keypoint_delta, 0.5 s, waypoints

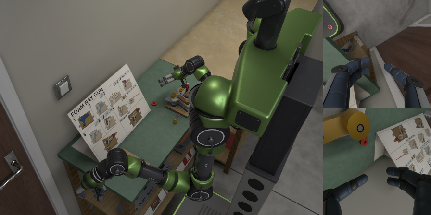R 32 1158 1255, -83 54 -12, -30 -61 -73, 36, tips 0 -27 130, 12 26 131, -12 27 130. L -248 1145 593, -26 97 3, -89 -22 -39, 30, tips 0 24 146, 12 -24 146, -12 -23 146. Base. Camera 1281, 2 73 68, 100 -3 0

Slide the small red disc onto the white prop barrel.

R418512489580559495642614460t500500500i500500500m500500500 L500500500496499498504501501t500500500i500499500m500500500 B500500500
